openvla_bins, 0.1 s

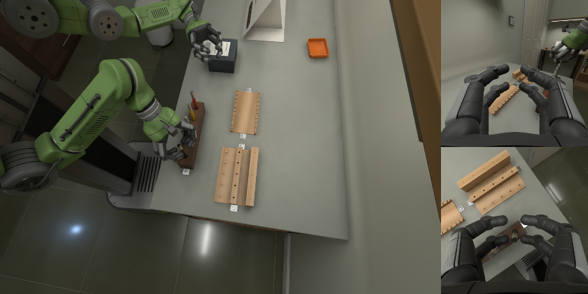R -108 9 612, 40 61 68, -66 71 -25, 19, tips 18 -17 131, 18 17 131, -18 17 130, -18 -17 130. L -27 -317 694, 44 82 -35, -90 43 -13, 18, tips 18 17 147, 18 -17 147, -18 -17 147, -18 17 146. Base. Camera 716, -5 -37 -93

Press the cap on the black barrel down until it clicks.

127 127 124 128 128 128 38 128 128 128 128 128 128 128 128 128 128 128 128 128 128 128 128 128 128 35 128 128 128 128 128 128 128 128 128 128 128 128 128 128 128
